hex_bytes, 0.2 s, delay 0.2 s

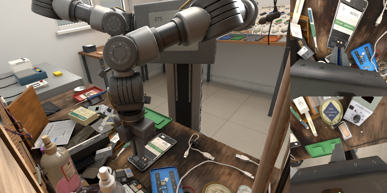R -108 333 635, 0 100 0, -68 0 73, 0. L -62 378 371, 0 100 0, 77 0 -64, 8. Base. Camera 425, -5 47 88, 99 11 0

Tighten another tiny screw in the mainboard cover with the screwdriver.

800800800800800800FFF80B801823800800800FF8800800800
